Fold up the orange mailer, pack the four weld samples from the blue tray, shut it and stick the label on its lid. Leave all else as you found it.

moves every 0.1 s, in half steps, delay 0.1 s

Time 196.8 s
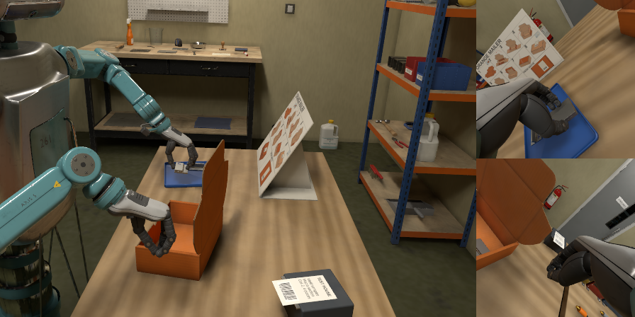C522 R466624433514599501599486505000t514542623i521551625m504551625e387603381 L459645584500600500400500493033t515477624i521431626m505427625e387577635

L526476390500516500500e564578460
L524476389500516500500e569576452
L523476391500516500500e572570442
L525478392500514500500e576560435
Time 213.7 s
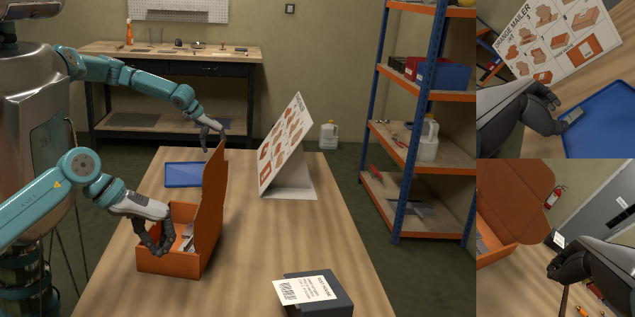C522 R466624433514599501599486505000t514542624i522552625m504551625e387603381 L482644624500600499404500471034t515478625i521429626m504429625e390577634

hold
L500530500500496500500
L500560500500494500500e509524492
L498566499
L501552498501498498500
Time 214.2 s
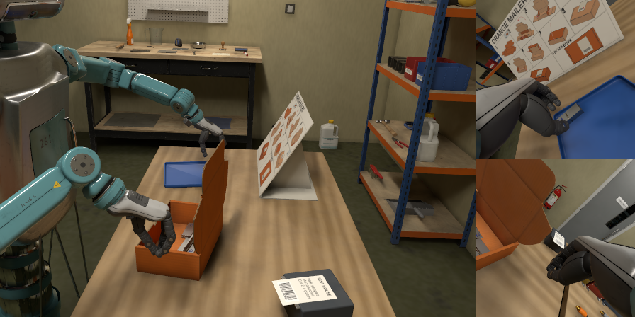C522 R466624433514599501599486505000t514542624i522552625m504551625e387603381 L482651624500600499405500468034t515478625i521429626m504429625e392581632

L498538499
L500522500
L500510500
L500504500
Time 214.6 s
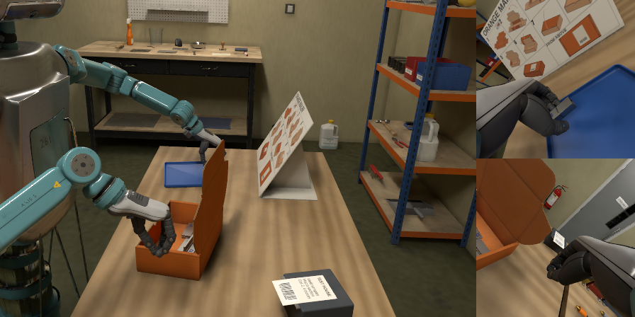C522 R466624433514599501599486505000t514542624i522552625m504551625e387603381 L482658624501600500405500468034t515478625i521429626m504429625e392584631

hold
hold
L502500501t500494500i500506500m500505500
L503500502
L506500501t500494500i500506500m500505500
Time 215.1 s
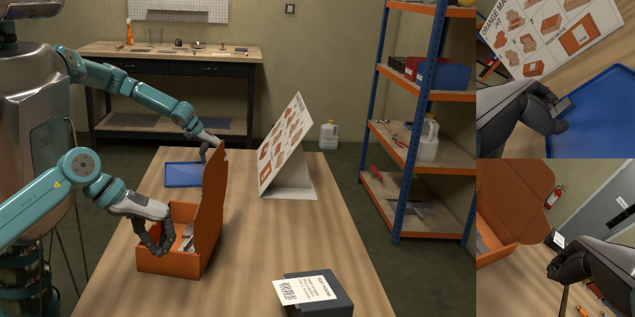C522 R466624433514599501599486505000t514542624i522552625m504551625e387603381 L483659624501600500405500468026t515474625i521433626m504432625e393584631

L506500501t500495500i500506500m500505500
Lt500495500i500506500m500505500
Lt500495500i500507500m500505500
Lt500500499i500501500m500502500
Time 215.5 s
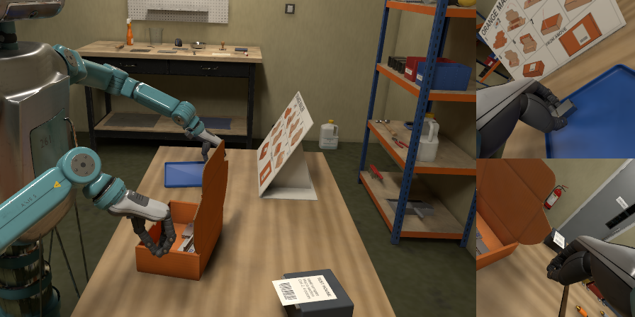C522 R466624433514599501599486505000t514542624i522552625m504551625e387603381 L483659624501600500405500468017t515470625i521438626m504437626e393585631

Lt501488496i499508497m500503498
Lt502477492i499515494m500506497
Lt503469488i499520492m501509496
Li499520492
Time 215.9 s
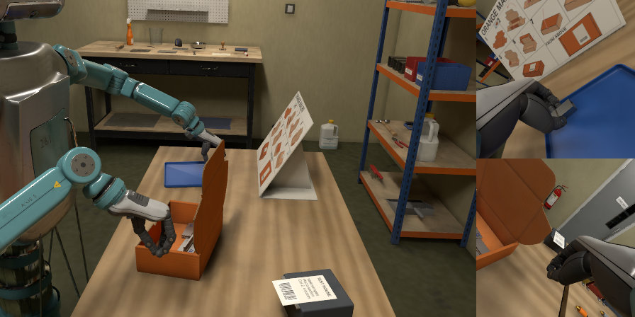C522 R466624433514599501599486505000t514542624i522552625m504551625e387603381 L483659624501600500405500468014t515468624i522439626m504438625e393585631

hold
Lt504471488m500510496
L500490500
L500474500
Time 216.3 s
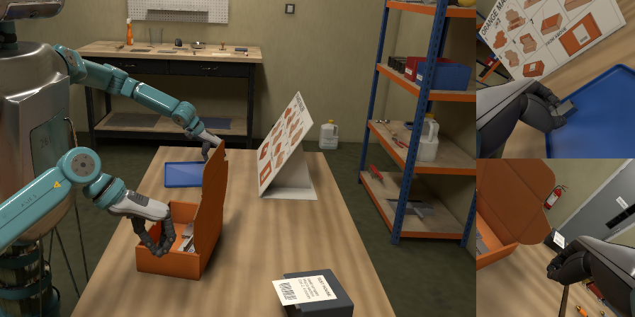C522 R466624433514599501599486505000t514542624i522552625m504551625e387603381 L483658624500600500405500468014t515468624i523440626m505438625e393584631

L500456496
L499444486500502500500
L495448460500506500500
L490464425500512500500
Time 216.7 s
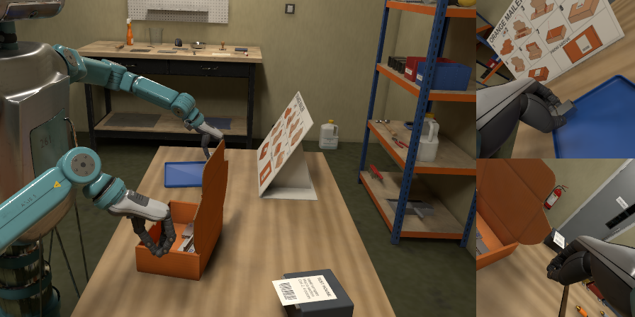C522 R466624433514599501599486505000t514542624i522552625m504551625e387603381 L483648620501600500405501470014t515468624i523440626m504438625e392580633

L486478400500514500500
L485482385499516502500
L483484380499518502500
L483484380500518500500
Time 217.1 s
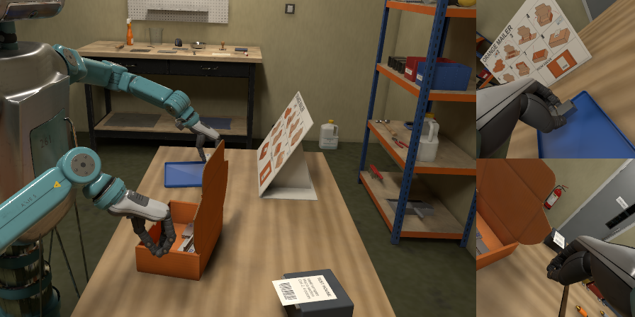C522 R466624433514599501599486505000t514542624i522552625m504551625e387603381 L479644597500600500402500481014t515468624i523440626m504438625e394583631

L483484380500518500500e533530478
L483484380500518500500
L483484380499518502500t505471488
L483486380499518502500
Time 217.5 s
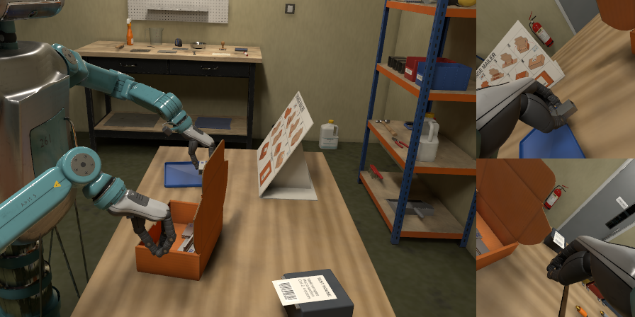C522 R466624433514599501599486504000t514542624i522552625m504551625e387603381 L476641572500600500400500494014t515468624i523440626m504438625e402591625

L485484381500518500500
L482486382500518500500
L482486382500516500500e558538434
L484490383500514500500e559534428
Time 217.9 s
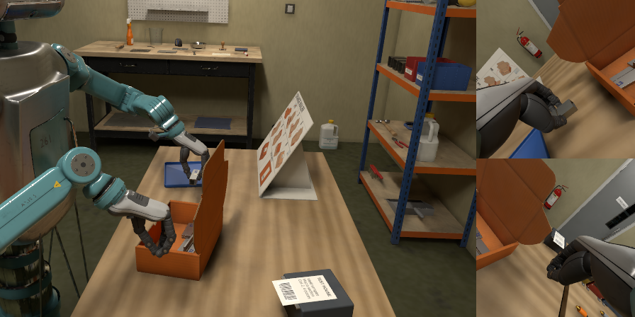C522 R466624433514599501599486504000t514542624i522552625m504551625e387603381 L472638547500600500400500506014t515468624i523440626m504438625e413600613

L485494385499510502500e555534419
L485498385499508502500e549534410
L484500387500508500500e543528407
L484502387498508499500e538522404
